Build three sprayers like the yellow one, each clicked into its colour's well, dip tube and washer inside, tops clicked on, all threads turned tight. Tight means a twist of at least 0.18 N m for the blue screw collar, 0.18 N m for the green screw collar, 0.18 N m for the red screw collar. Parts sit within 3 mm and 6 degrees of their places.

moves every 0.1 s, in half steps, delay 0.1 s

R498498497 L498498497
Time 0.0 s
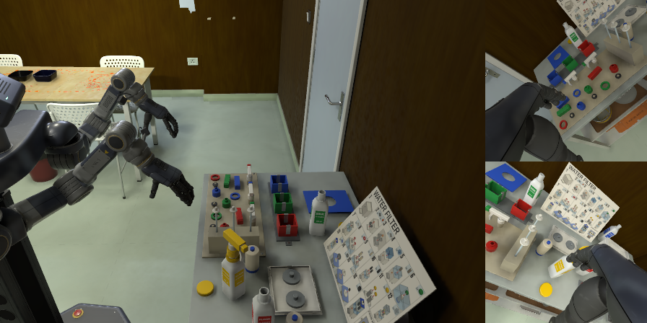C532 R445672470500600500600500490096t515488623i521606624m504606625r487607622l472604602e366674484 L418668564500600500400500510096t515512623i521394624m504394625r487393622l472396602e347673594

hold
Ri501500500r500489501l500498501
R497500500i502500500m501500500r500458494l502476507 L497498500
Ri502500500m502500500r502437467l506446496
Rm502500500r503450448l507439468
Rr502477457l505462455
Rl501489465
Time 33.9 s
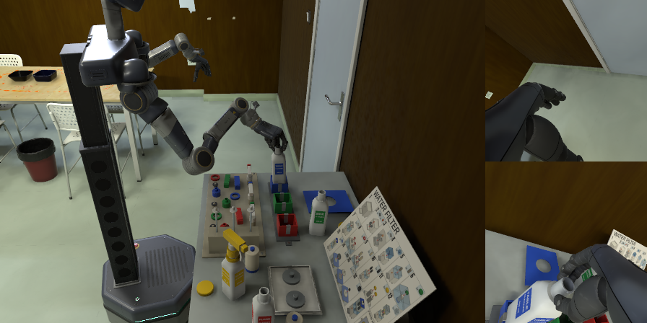C532 R536694581528596499588474461019t515530624i524563625m506564625r490543556l478541551e459677527 L444671733500600500441500419096t515512623i521394624m504394625r487393622l472396602e357652703

R526528526487500512500
R518528519490500510500
R504524505
R498518497
R496516495
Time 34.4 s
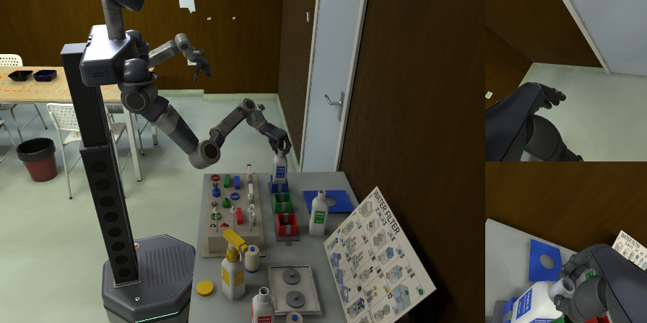C532 R539701585521597492590477463019t515530624i524563625m506564625r490543556l478541551e463674533 L444671733500600500441500419096t515512623i521394624m504394625r487393622l472396602e357652703

R499512496505500511500
R502508496509500523500
R504504495510500527500
R503508493510500527500
R498518494508500519500
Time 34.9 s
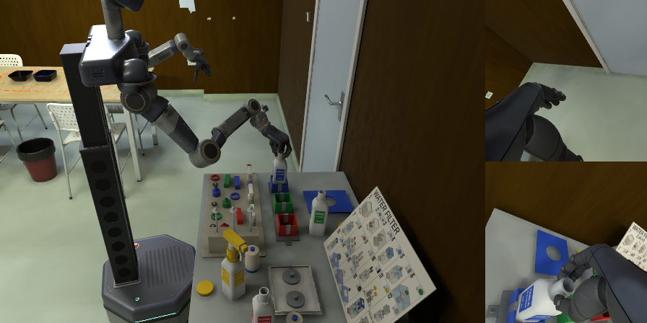C532 R539704585508600497592491462019t515529624i524563625m506564624r490543556l478541551e465672534 L444671733500600500441500419096t515512623i521394624m504394625r487393622l472396602e357652703

R496530495
R494540495e495506496
R494546495m500493498
R494544495
R494542495t501514496i499494498m500495498
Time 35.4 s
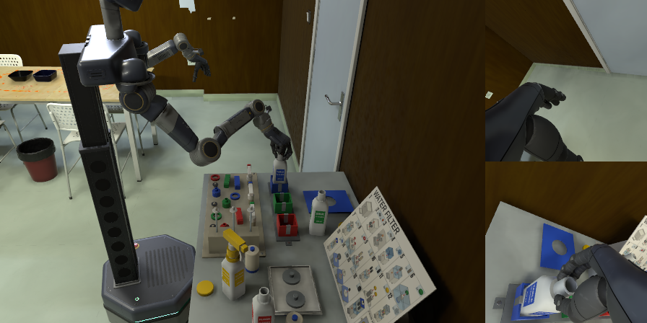C532 R539706585503600501593498462018t515530623i524562625m505563624r490543556l478541551e466671533 L443671733500600500441500419096t515512623i521394624m504394625r487393622l472396602e357652703

R494532495t501505499i500498500m500499500
R495518496t500499500i500501501m500501501
R498506497t500498500i500503501m500503501
R498496497t500497500i500504501m500504500
R495494496t500497500i500505501m500504500
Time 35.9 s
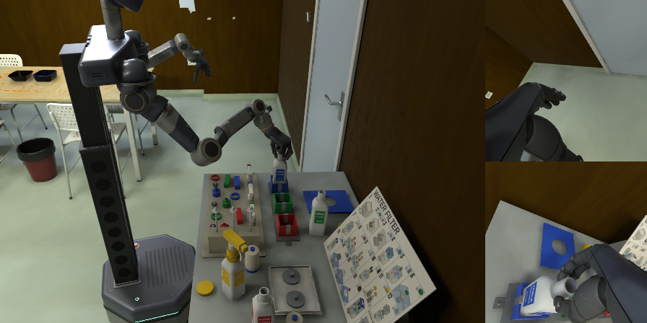C532 R540706585501600500593499462021t515527624i524562624m505564624r490543556l478541551e466671534 L444671733500600500441500419096t515512623i521394624m504394625r487393622l472396602e357652703

Ri500505500
Ri500504500m500502500r500499502l500499501
Ri500503500m501502501r500498506l501498506
R499496498t500499501r500499505l500499504
R500480497i500502500m501502501r500499503l501499503
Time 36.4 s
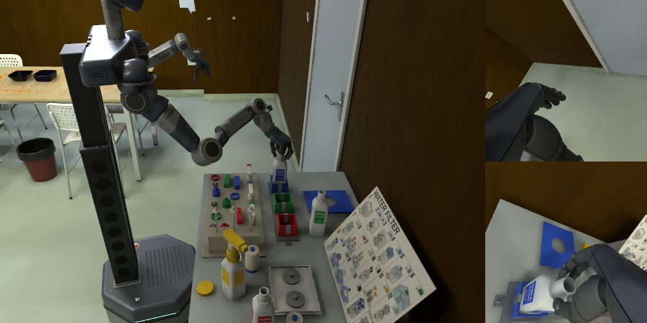C532 R539705584500600500593500462030t514524623i524569625m506569625r490542558l478540553e466671534 L443671733500600500441500419096t515512623i521394624m504394625r487393622l472396602e357652703

R500460497m500501500r501498503l500500502
R501446494t501499500r501498504
R503442488r500499503
R511454467500498500500l501500502
R522472445r500501502l501499503e508486470
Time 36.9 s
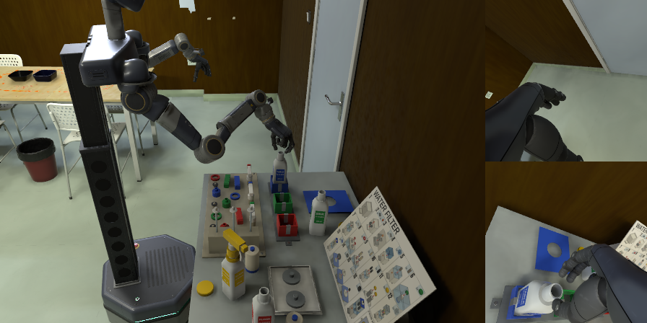C532 R540695584500600500593500462033t515523624i524571625m506571625r490539564l478540557e469668534 L444671733500600500441500419096t515512623i521394624m504394625r487393622l472396602e357652703

R534488424500498500500l500500502
R539498410500496500500l500500501
R542502405
R541502403500498500500
R541502403500498500500e495488459
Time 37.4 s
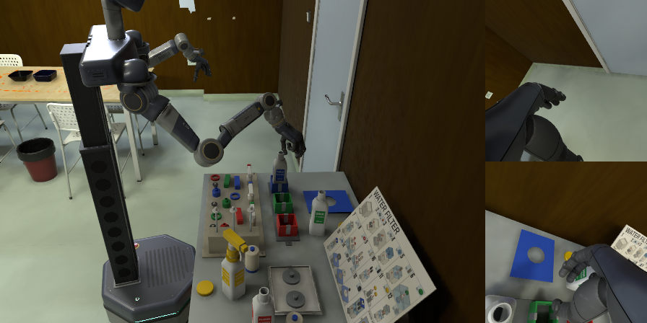C532 R549691564500600500594500465033t515523624i524571625m506571625r490540566l478539559e468666524 L444671733500600500441500419096t515512623i521394624m504394625r487393622l472396602e357652703

R542502405500496500500e497484462
R542502405e499484468
R541502403499498498500e502484472
R541502406499498498500e504480475
R539502410502498499500
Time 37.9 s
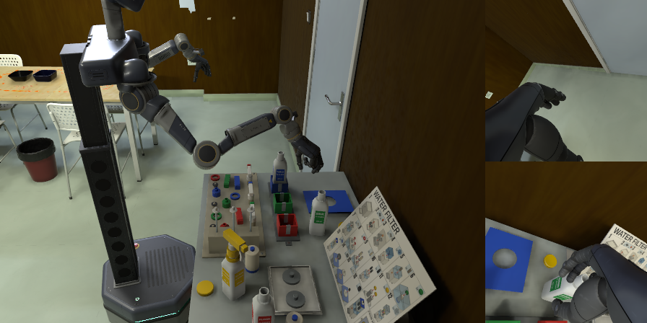C532 R562692538499600500594501467033t515523624i524571625m506571625r490540566l479539559e468663514 L444671733500600500441500419096t515512623i521394624m504394625r487393622l472396602e357652703

R534502421502498499500
R527506436499498498500
R517514455499498498500
R508522477
R501516492
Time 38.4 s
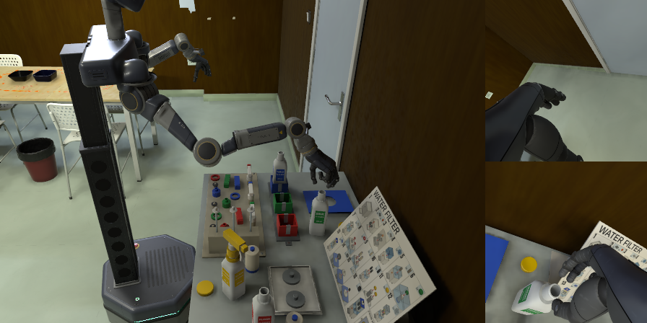C532 R571694519499600500595500469033t515523624i524571625m506571625r490540566l479539559e470658510 L444671733500600500441500419096t515512623i521394624m504394625r487393622l472396602e357652703

hold
hold
hold
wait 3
R498500501
hold
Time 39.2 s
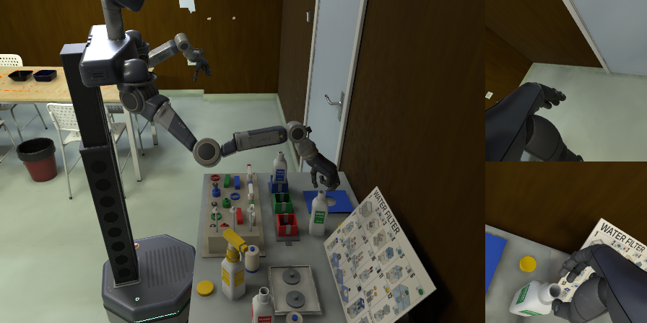C532 R571696518500600500595500469033t515523624i524571625m506571625r490540566l479539559e469658511 L444671733500600500441500419096t515512623i521394624m504394625r487393622l472396602e357652703

hold
hold
R496512498
R496528498
R497538500
R497540500t500504500i499496500m500496500
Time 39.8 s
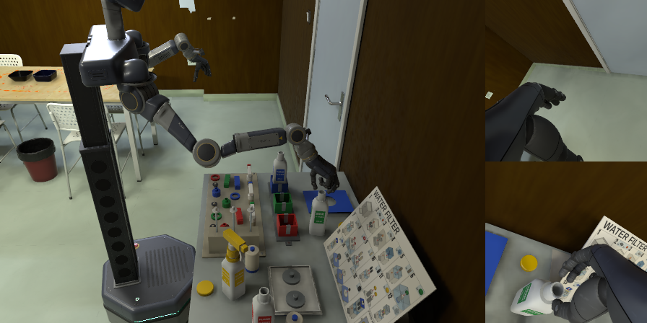C532 R571700518500600500595500469033t515523624i524571625m506571625r490540566l479539559e469659511 L444671733500600500441500419096t515512623i521394624m504394625r487393622l472396602e357652703

R499532498t500505500m500495500
R497522500i500496500m500495500
Rt500504500i500496500m500495500
R497502500t500504500i500496500m500495500
Rt500501500i500496500m500499500
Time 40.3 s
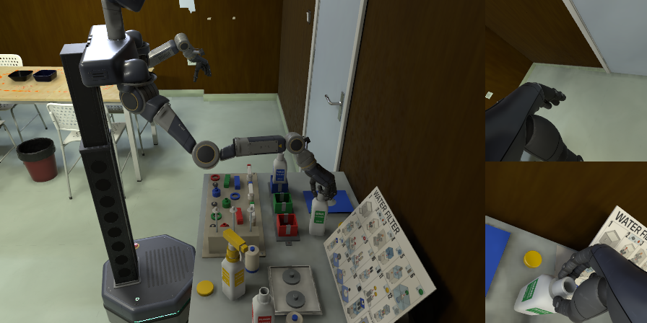C532 R571707518500600500595500469023t515527624i524566625m506565625r490540566l479539559e468662512 L444671733500600500441500419096t515512623i521394624m504394625r487393622l472396602e357652703

Ri500499500m500499500
Rt500508498i499497499m500496498r500500499l500500499
Rt501516496i499494498m500492497r500500497l501500497
Rt501515496m500493497
Rm500493497r500500497
R499496498i499494498r500500497l500500498
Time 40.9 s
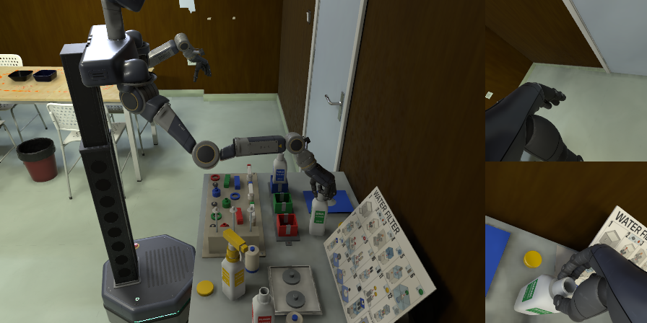C532 R571707518500600500595500469019t515529624i524564625m506563625r491540564l479539557e468662512 L444671733500600500441500419096t515512623i521394624m504394625r487393622l472396602e357652703

R499482498l500500498
R497464500r499500497l500500498
R497442500r499500497l500501498e508480487
R497426500e512472486
R498416497r500501497l500501498e515468489
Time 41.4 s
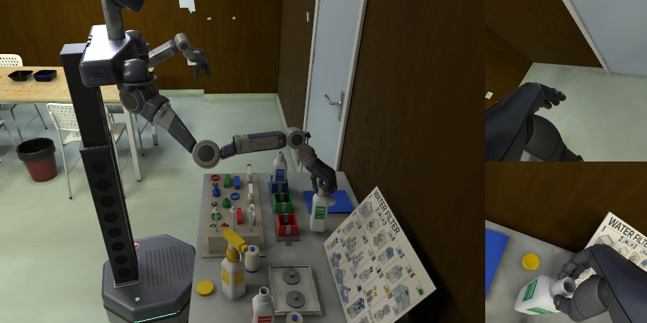C532 R571700518500600500595500469019t515530624i524564625m507563625r490540560l479540554e469660511 L444671733500600500441500419096t515512623i521394624m504394625r487393622l472396602e357652703

R497416500e517468493
R494418502502498499500e514472492
R487426507503496498500r500501499l500501499e506480491
R473446517504494495500e492502489
R455470533505492494500e478524486
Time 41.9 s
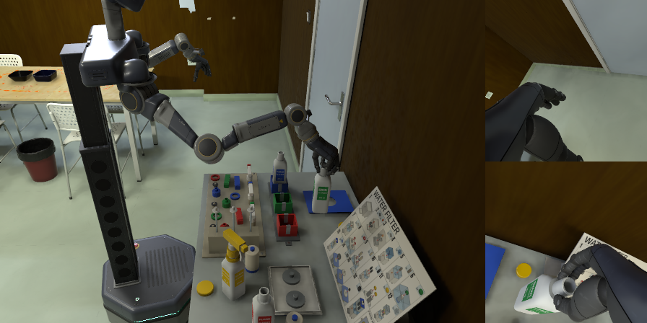C532 R570678519501600501596499471019t515530624i524564625m507563625r490541557l478541552e471653508 L444671733500600500441500419096t515512623i521394624m504394625r487393622l472396602e357652703

R436490549506492495500t501514496m499492498r500501499
R423502558506492495500t502516495i499493498m499492497
R418508564505490494500t502518494i499492497m499491496r500501499
R418508564507490493500t502519494i499491498m500490496
R420514560508490494500
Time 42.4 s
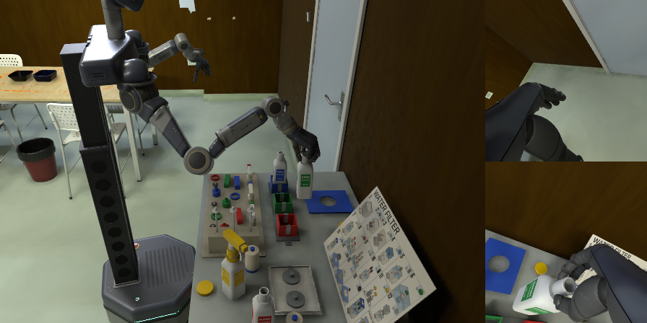C532 R553675532507600506597494478018t516530624i524564625m506563625r490542556l478542551e461665506 L444671733500600500441500419096t515512623i521394624m504394625r487393622l472396602e357652702

R427524556506490495500e450550509
R444542543505492496500e451544511
R464554526e455538516
R482550513e466528515
R494538505e477518509
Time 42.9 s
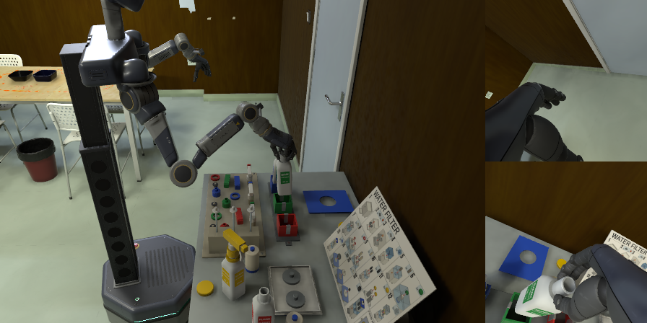C532 R537684545511599512598491485018t516530624i524563625m506563625r490543556l478542551e448678509 L444671733500600500441500419096t515512623i521394624m504394625r487393622l472396602e357652703

R497520500e490508503
hold
hold
hold
R498504497503502498500
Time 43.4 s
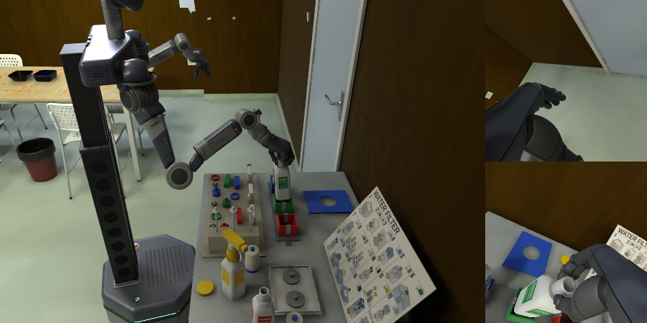C532 R536689546511599512598491485018t516530624i524563625m506563625r490543556l478542551e445680510 L444671733500600500441500419096t515512623i521394624m504394625r487393622l472396602e357652702

R498510497505502494500
R498512497504502495500
R496512495
R491510491
R489508488
